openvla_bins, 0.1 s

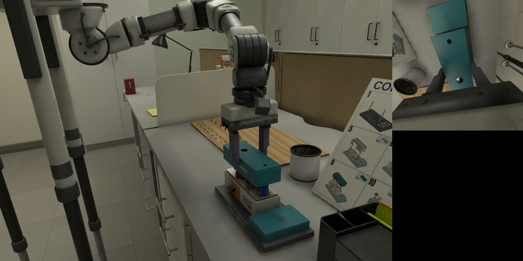R 119 56 607, 7 94 33, -94 17 -29, 58. Base. Camera 382, -7 -94 -32

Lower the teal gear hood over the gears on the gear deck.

128 129 128 128 128 128 120 128 128 128
